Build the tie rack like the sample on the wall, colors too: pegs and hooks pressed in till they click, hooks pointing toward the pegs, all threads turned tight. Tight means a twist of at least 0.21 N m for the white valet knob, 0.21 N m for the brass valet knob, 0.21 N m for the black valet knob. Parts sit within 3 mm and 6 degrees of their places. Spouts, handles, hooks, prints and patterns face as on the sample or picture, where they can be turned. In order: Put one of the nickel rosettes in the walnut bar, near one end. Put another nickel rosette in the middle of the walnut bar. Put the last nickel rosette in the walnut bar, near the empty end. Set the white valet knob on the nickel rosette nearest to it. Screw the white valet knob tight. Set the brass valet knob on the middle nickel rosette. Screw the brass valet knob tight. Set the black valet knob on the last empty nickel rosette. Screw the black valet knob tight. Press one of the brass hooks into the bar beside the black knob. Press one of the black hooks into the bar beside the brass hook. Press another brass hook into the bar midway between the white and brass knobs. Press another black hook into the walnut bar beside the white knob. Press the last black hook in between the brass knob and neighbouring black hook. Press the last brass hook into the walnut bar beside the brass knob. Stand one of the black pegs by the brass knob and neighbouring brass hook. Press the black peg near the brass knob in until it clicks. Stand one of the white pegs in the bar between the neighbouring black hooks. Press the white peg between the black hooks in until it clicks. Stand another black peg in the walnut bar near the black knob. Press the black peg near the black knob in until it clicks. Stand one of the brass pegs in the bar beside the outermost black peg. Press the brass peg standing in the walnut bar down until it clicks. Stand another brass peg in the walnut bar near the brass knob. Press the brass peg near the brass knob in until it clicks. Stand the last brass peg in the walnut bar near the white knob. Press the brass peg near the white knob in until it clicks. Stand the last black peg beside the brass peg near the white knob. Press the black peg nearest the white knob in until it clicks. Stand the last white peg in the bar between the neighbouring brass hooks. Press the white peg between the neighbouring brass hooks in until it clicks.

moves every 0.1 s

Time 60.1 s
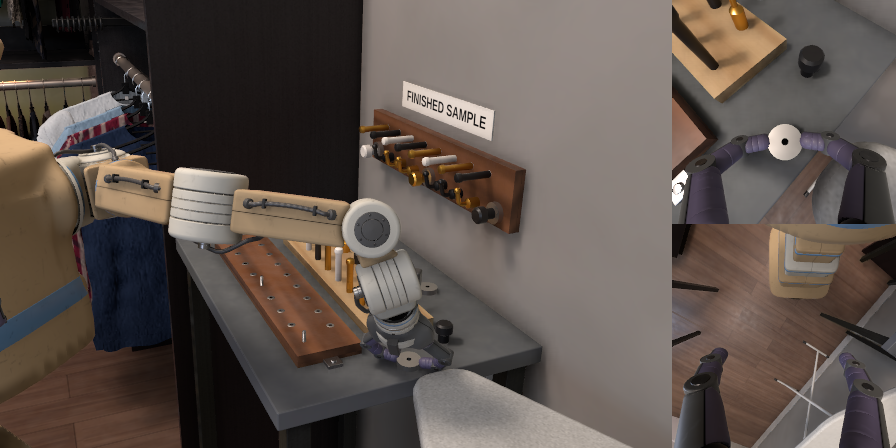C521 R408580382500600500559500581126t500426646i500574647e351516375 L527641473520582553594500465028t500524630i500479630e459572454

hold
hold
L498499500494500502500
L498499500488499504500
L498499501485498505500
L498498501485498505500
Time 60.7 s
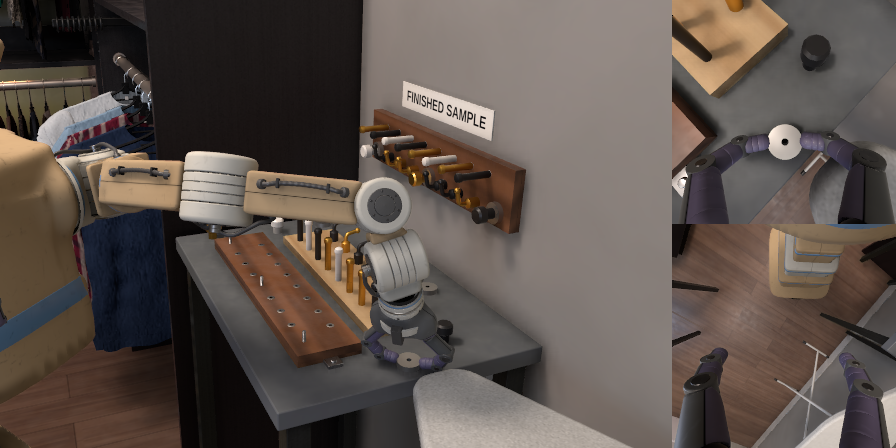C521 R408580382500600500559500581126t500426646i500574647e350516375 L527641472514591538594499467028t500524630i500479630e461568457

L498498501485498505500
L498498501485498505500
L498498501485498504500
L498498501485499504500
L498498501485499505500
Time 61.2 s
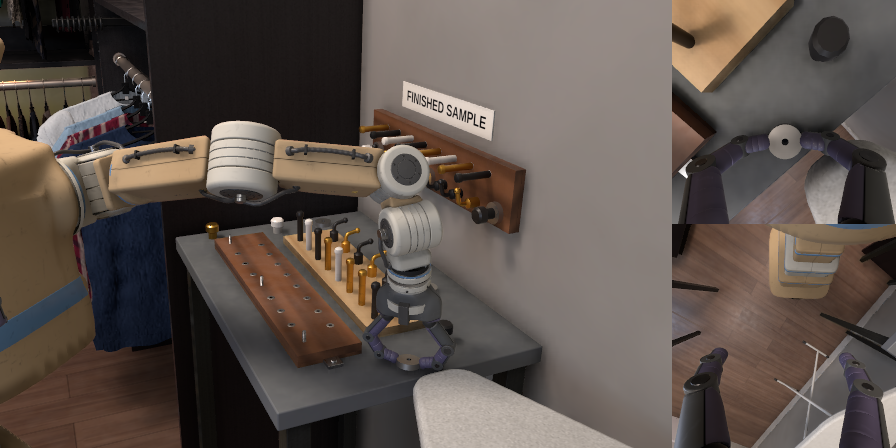C521 R408580382500600500559500581126t500426646i500574647e350516375 L526641472504599512595499470028t500524630i500479630e468562468

L498499502485498505500
L498499501485498505500e513495531
L498499500487498504500
L498498500491498502500
L498499501
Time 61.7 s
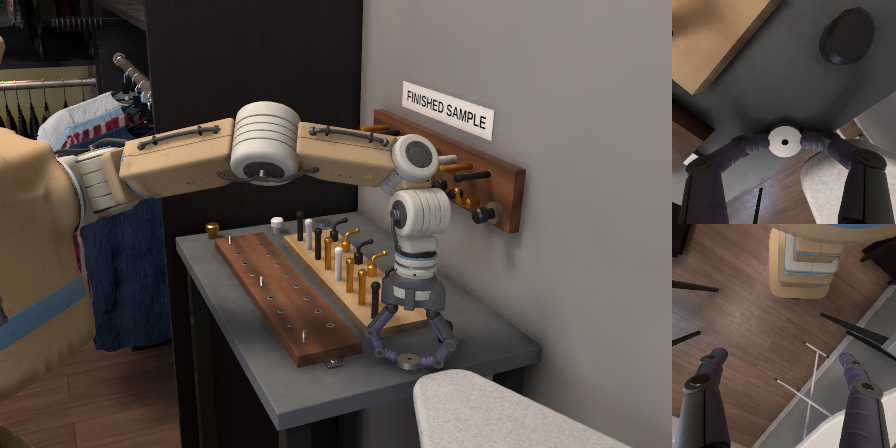C521 R408580382500600500559500581126t500426646i500574647e350516375 L526641472497599490596500473028t500524630i500479630e474560482

hold
L498500500
hold
L498500500
hold
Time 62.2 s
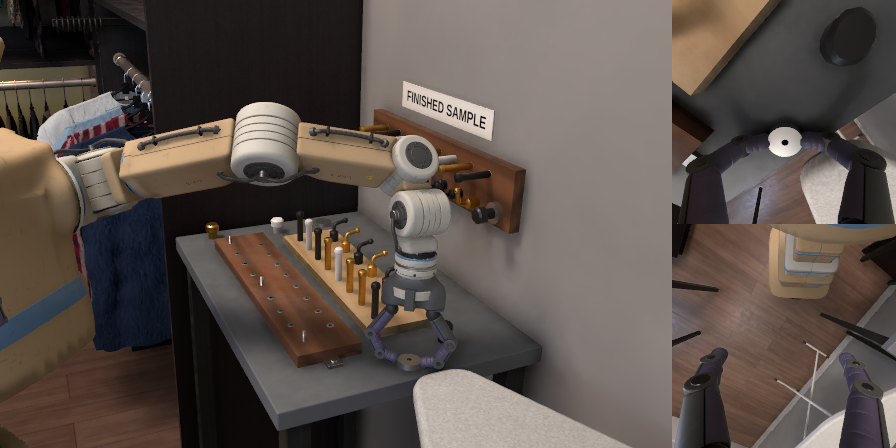C521 R408580382500600500559500581126t500426646i500574647e350516375 L526642472497599490596500473028t500524630i500479630e474560482

hold
hold
L497499500498494500500
L497499500496488501500
L498499500496485501500
L498499501496484500500
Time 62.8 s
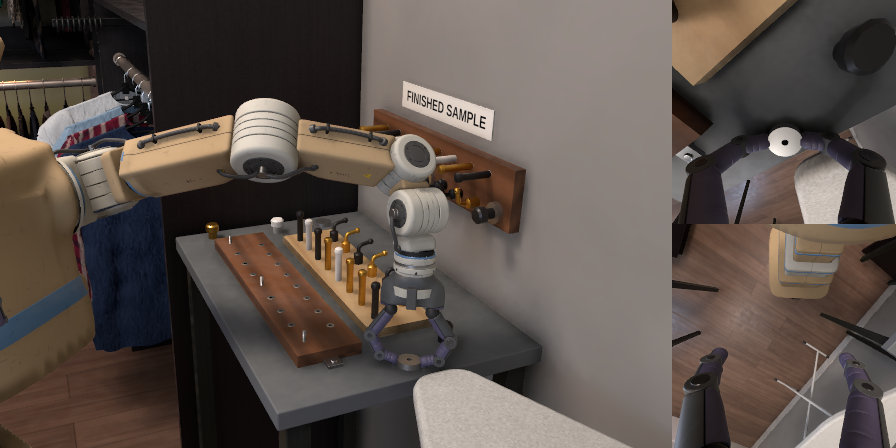C521 R408580382500600500559500581126t500426646i500574647e350516375 L526642471498599486599500487028t500524630i500479630e473559482

L497499500496484500500
L497499500496486500500
L498499500497491500500
hold
hold
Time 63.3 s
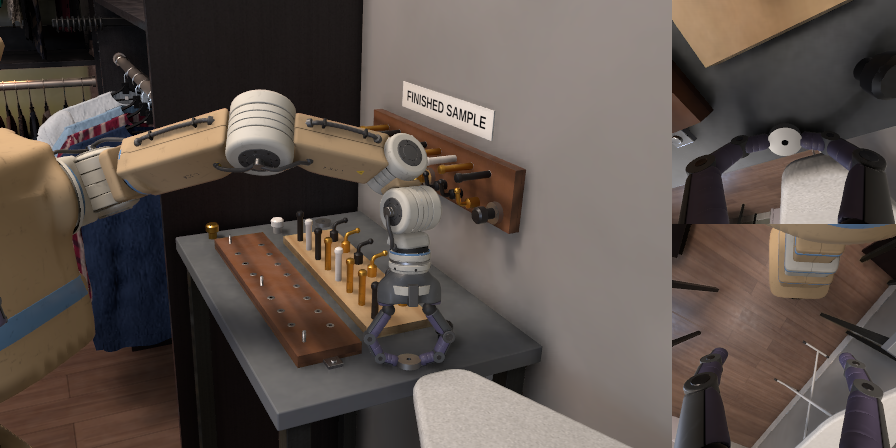C521 R408580382500600500559500581126t500426646i500574647e350516375 L526642471502598480600500507028t500524630i500479630e472556482

hold
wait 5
L498499500502507500500
L498499500504513500500
L498499500504515500500
L499499499504516500500
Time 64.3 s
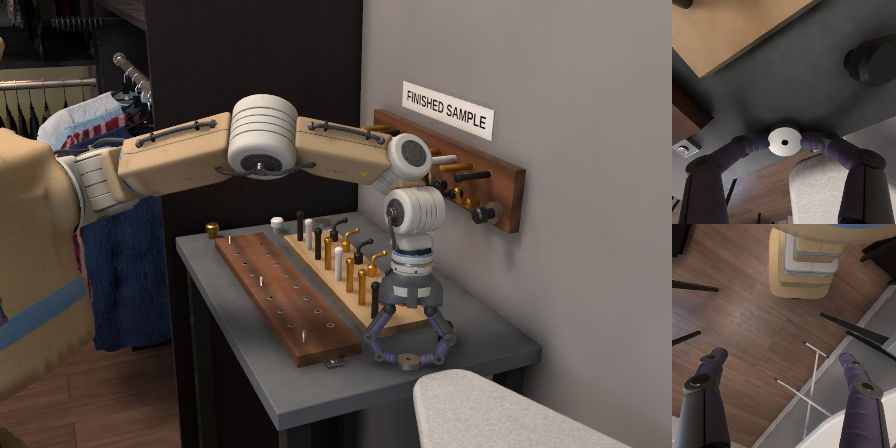C521 R408580382500600500559500581126t500426646i500574647e350516375 L526642471499599485600500492028t500524630i500479630e473558482

L498499499504515500500
L498499500504514499500
L498499499502509499500
hold
hold
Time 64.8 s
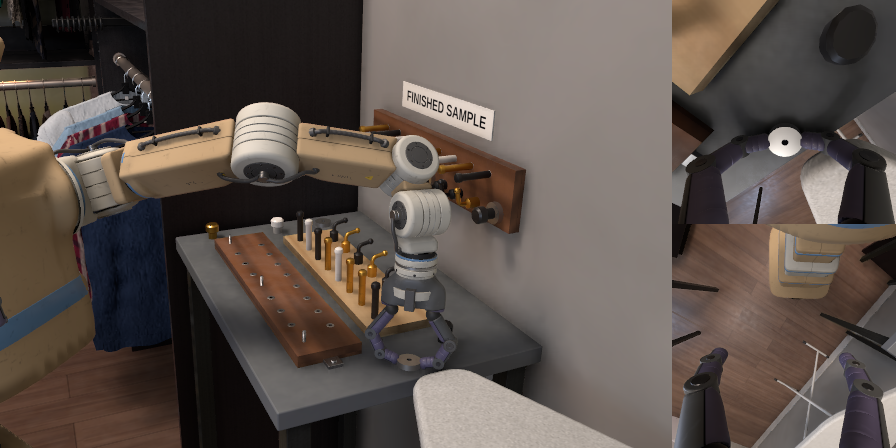C521 R408580382500600500559500581126t500426646i500574647e350516375 L526642471497599490596500473028t500524630i500479630e474560482

hold
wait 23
L497499500501493500500
L497499500501486500500
L498499500500483500500
L498499501500483500500
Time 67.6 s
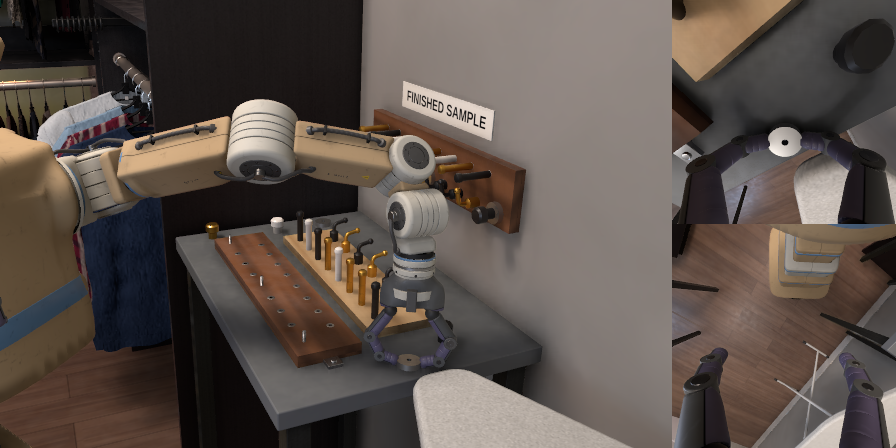C521 R408580382500600500559500581126t500426646i500574647e350516375 L526642471499600490599500489028t500524630i500479630e473559480

L498499501500482500500
L498499500500483500500
L498499500500483500500
L498499500500484500500
L498499500500490500500
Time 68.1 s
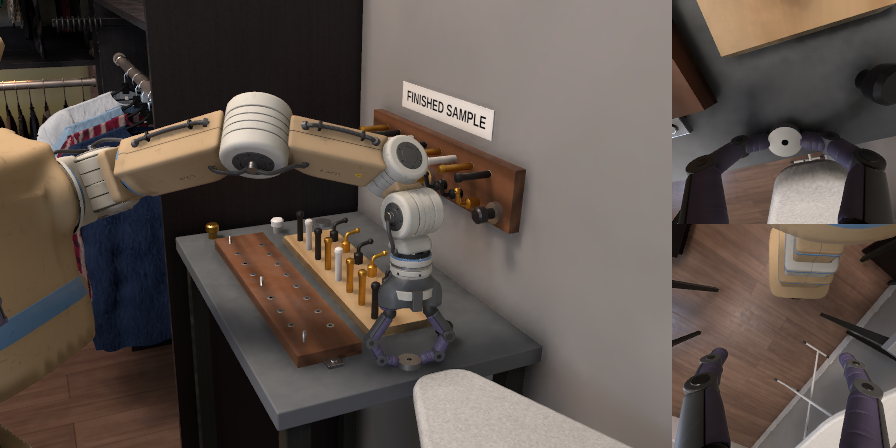C521 R408580382500600500559500581126t500426646i500574647e350516375 L526642472502600491598500521028t500524630i500479630e471556478

hold
hold
hold
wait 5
L498499500505504500500
L498499500511508501500
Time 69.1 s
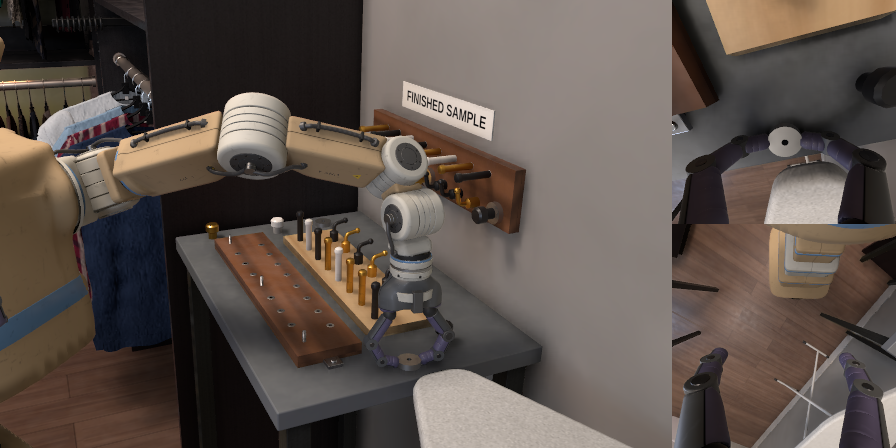C521 R408580382500600500559500581126t500426646i500574647e350516375 L526642472502600496598499520028t500524630i500479630e470556477

L498498499513509501500
L498498499513509501500
L498499500514509501500t500494497
L498499500513509501500
L498499500513509501500
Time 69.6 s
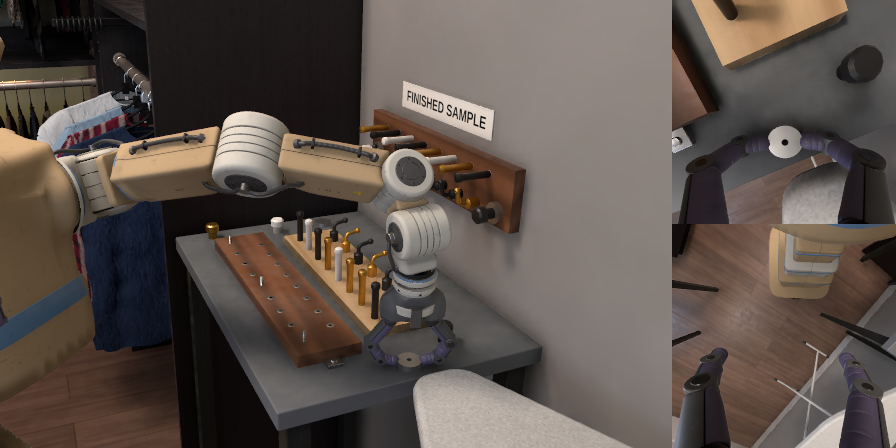C521 R408580382500600500559500581126t500426646i500574647e350516375 L526642472501598520600498503028t500524630i500479630e470561472

L498499500513509501500
L498499500514509501500
L497500500512508501500
L497500500508505501500
hold
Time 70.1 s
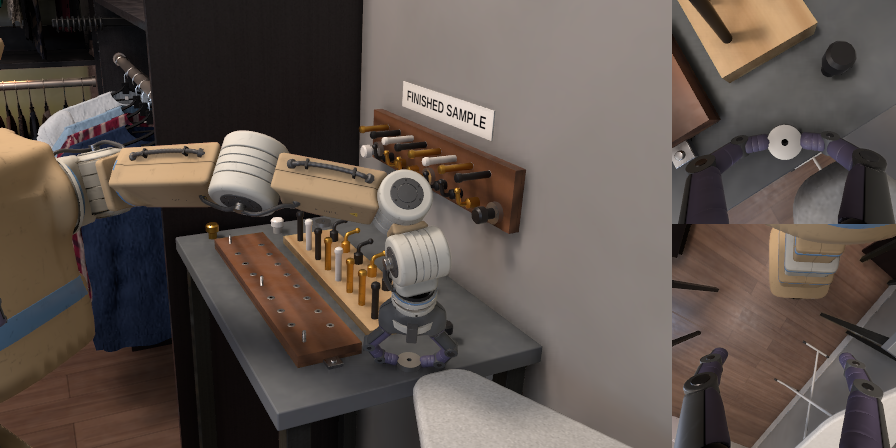C521 R408580382500600500559500581126t500426646i500574647e350516375 L526642472504592539599500490028t500523629i500479630e469567469

L498499501
hold
hold
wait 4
L497499501505502499500
L497499501511504498500
